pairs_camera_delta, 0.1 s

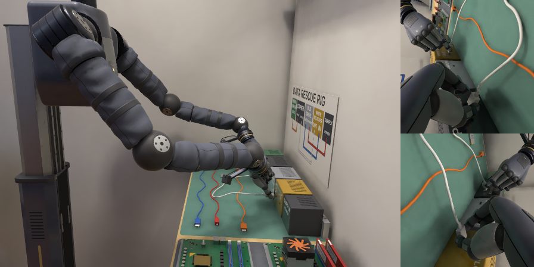R 232 199 1043, 57 78 26, -14 -22 97, 3, tips 20 35 123, 16 60 127, 6 45 62, -10 44 56, -22 42 51. L 246 155 1242, 55 83 7, 18 -21 96, 4, tips 19 -33 124, 17 -59 126, 6 -45 62, -10 -43 56, -22 -42 51. Base. Camera 466, 2 -97 -22

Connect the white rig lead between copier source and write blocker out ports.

R: position x=+18 y=+3 z=-4 rotation rx=+0.4 ry=-1.9 rz=-0.8 grip=-3 thumb thumb_x=-6 thumb_y=+26 thumb_z=-11 index index_x=+7 index_y=-35 index_z=-18 middle middle_x=+0 middle_y=+0 middle_z=+0 ring ring_x=+0 ring_y=+0 ring_z=+0 little little_x=+1 little_y=-1 little_z=+0 | L: position x=+17 y=+1 z=+0 rotation rx=+0.3 ry=+2.5 rz=+0.2 grip=-4 thumb thumb_x=-2 thumb_y=-29 thumb_z=-12 index index_x=+5 index_y=+32 index_z=-16 middle middle_x=+0 middle_y=+0 middle_z=+0 ring ring_x=-1 ring_y=-1 ring_z=-1 little little_x=+0 little_y=+0 little_z=+0 | base forward=+0 left=+0 turn_left=+0.0
